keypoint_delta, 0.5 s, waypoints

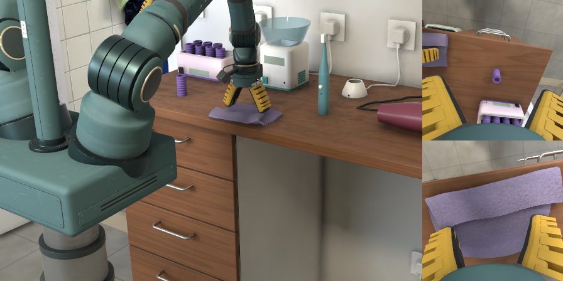R 68 629 1764, 0 100 0, -80 0 60, 76. L -145 413 1880, 0 100 0, -79 0 61, 87. Camera 1538, -2 38 93, 100 4 0

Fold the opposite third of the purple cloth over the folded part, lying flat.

R501522504496499504503499498 L500500499496499504503499498
